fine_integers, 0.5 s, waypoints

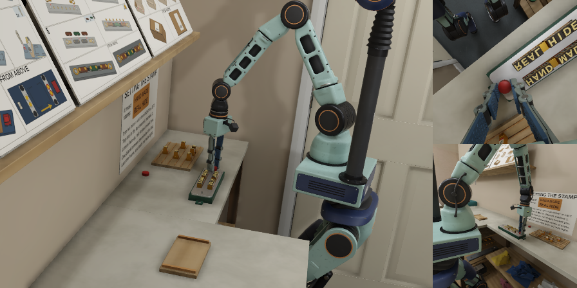R 424 53 869, -1 1 -100, 15 99 1, 25. Base. Camera -293 1864 1665, 34 -87 -35, -91 -40 10
42392,5261,86944,-2409,-31255,-88,2504,0,0,0

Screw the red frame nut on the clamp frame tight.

42145,5070,87036,-19055,-24942,82,2042,-12,-15,0
